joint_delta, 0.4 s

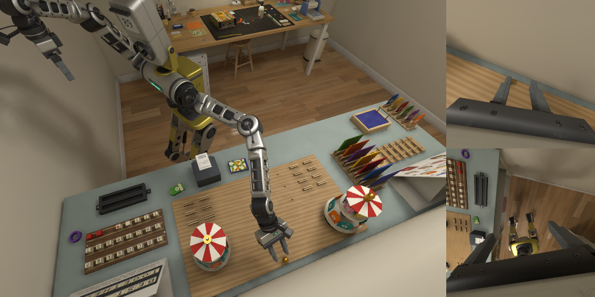R joints 154 1 -129 47 -23 115 -143, 397 -67 503, 0 0 -100, 0 -100 0, 110. L joints 51 102 -81 59 -103 34 52, 228 871 100, 18 68 -71, 97 -25 0, 38. Torso joints 407. Base. Camera 437 811 921, -39 -42 -82, -71 70 -2

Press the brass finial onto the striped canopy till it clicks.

R500500500501500500500500 L474390452312579467481500 B500500500
